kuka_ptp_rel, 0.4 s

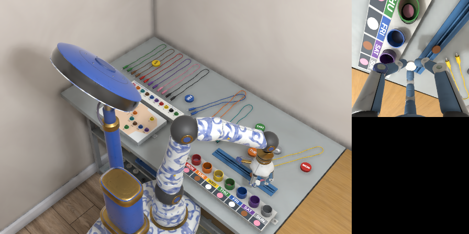R joints 12 3 -27 113 1 64 -39, 344 -221 81, 1 0 -100, 100 -1 1, 20, tips 0 -17 147, 17 9 147, -15 9 147. Torso joints 346. Base. Camera -616 -625 1487, 52 46 -73, 68 -74 2

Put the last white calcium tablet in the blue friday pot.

PTP_REL {A1 -0.21, A2 -8.35, A3 0.57, A4 11.30, A5 -4.06, A6 -3.84, A7 2.45}
GRIP(4.8)
